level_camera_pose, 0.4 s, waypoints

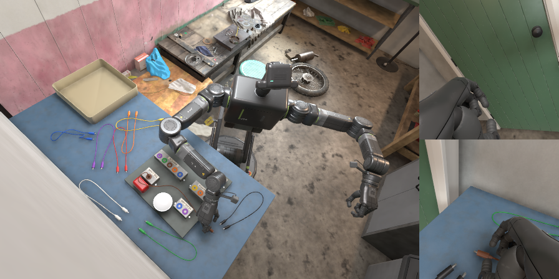R 154 1057 206, 31 92 -23, -60 0 -80, 11, tips 17 29 106, 18 66 107, 6 43 74, -10 40 66, -21 39 59. L 728 914 251, -26 91 -33, 13 37 92, 11, tips 17 -29 106, 18 -65 108, 6 -43 74, -10 -40 66, -22 -39 60. Base. Camera 1103, 11 85 52, 99 -13 0
R538764302531592477440500420011t500500500i500500500m500500500r500500500l500500500 L682728313474591467513537592011t500500500i500500500m500500500r500500500l500500500 B500500500

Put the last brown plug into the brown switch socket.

R537770298532592478444500417011t500499500i500501500 Ll500500501
